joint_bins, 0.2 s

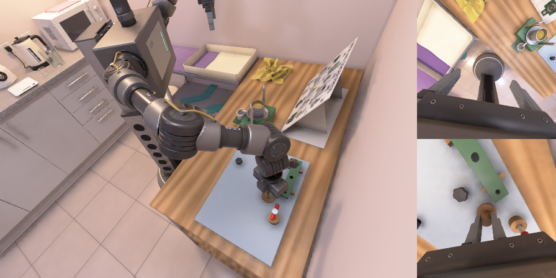R joints 96 51 -123 72 -63 12 74, 545 -521 48, 0 0 -100, 63 -78 0, 21. L joints 134 21 -86 121 -84 45 -166, 367 121 413, 0 0 -100, 0 -100 0, 110. Torso joints 713. Camera 484 -844 766, -19 63 -76, 98 7 -19

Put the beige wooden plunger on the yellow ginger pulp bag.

139 131 130 135 117 128 129 34 128 129 128 129 128 128 128 255 128
